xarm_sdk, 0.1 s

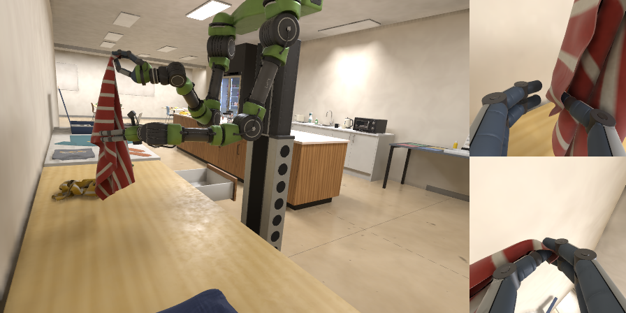R 608 -102 1444, 72 -51 47, -59 -10 80, 0, tips 0 -3 144, 12 1 146, -12 2 146. L 658 -46 1148, 80 -58 -14, -58 -81 0, 16, tips 0 17 144, 12 -16 146, -12 -16 146. Base. Camera 784 1032 1309, -54 -81 -21, -84 54 7
right.set_servo_cartesian([607.9, -101.7, 1444.3, 59.6, -21.7, 67.2])
right.set_gripper_position(0)
right.move_thumb(0.0, -2.5, 143.6)
right.move_index(11.5, 1.4, 146.5)
right.move_middle(-11.5, 2.3, 146.4)
left.set_servo_cartesian([657.6, -45.8, 1147.8, -178.3, -82.0, -37.4])
left.set_gripper_position(110)
left.move_thumb(0.0, 17.0, 144.4)
left.move_index(11.5, -16.5, 145.9)
left.move_middle(-11.5, -16.4, 145.9)
base.move(0.0, 0.0, 0.0)

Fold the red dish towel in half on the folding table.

right.set_servo_cartesian([608.0, -101.6, 1444.3, 59.6, -21.7, 67.1])
right.set_gripper_position(1)
right.move_thumb(0.0, 21.4, 127.7)
right.move_index(11.5, -19.4, 133.9)
right.move_middle(-11.5, -19.2, 134.0)
left.set_servo_cartesian([657.2, -47.9, 1147.0, -178.3, -82.0, -37.4])
left.set_gripper_position(85)
left.move_thumb(0.0, 15.6, 145.7)
left.move_index(11.5, -13.7, 146.8)
left.move_middle(-11.5, -13.7, 146.8)
base.move(-0.1, -0.1, 0.0)
